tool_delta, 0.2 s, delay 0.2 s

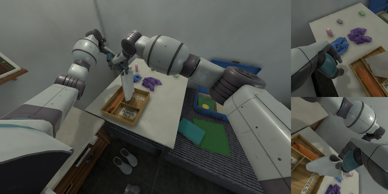R -146 394 581, 13 95 29, -92 1 40, 0, tips 22 45 154, 29 67 155, 5 62 154. L -283 471 761, 7 85 -52, -49 -42 -76, 22, tips 21 -37 153, 30 -79 155, 6 -80 154. Base. Head 22 49. Camera 690, 0 75 66, 100 0 0

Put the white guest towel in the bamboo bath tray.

R511495529499500500500t503534486i500478490m501491495 L500500500500500500499t500501500i500500500m500500500 B500500500
